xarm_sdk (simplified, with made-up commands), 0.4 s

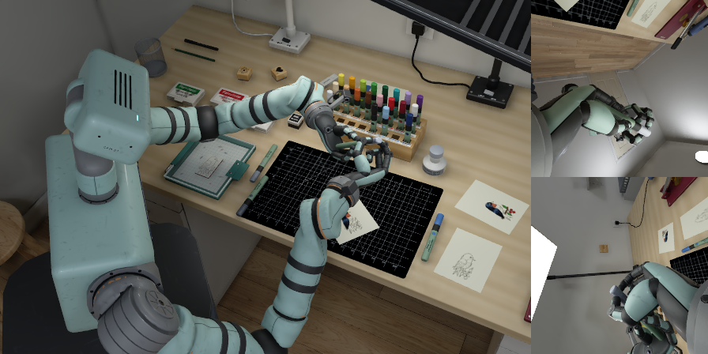R 588 11 350, 40 77 49, 82 -6 -57, 4, tips 14 27 90, 15 49 91, 6 38 53. L 563 47 305, 32 -77 55, 23 62 75, 5, tips 12 -30 105, 18 -48 106, 3 -48 105. Camera 239 -739 1195, 11 65 -75, 96 -27 -10
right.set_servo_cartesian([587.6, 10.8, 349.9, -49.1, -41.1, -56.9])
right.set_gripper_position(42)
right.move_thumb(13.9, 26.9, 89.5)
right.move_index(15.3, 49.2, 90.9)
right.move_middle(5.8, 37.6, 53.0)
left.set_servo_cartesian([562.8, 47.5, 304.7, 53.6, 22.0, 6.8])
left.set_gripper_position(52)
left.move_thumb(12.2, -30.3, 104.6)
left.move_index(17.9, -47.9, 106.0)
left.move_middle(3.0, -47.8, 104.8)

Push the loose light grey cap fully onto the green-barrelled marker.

right.set_servo_cartesian([587.7, 10.4, 350.1, -49.1, -41.2, -57.0])
right.set_gripper_position(0)
right.move_thumb(15.0, 39.8, 82.8)
right.move_index(18.2, 36.4, 83.4)
right.move_middle(5.8, 37.7, 52.9)
left.set_servo_cartesian([563.5, 47.6, 305.1, 53.6, 22.0, 6.8])
left.set_gripper_position(69)
left.move_thumb(12.4, -29.1, 104.7)
left.move_index(17.9, -49.2, 106.0)
left.move_middle(2.8, -49.0, 104.8)
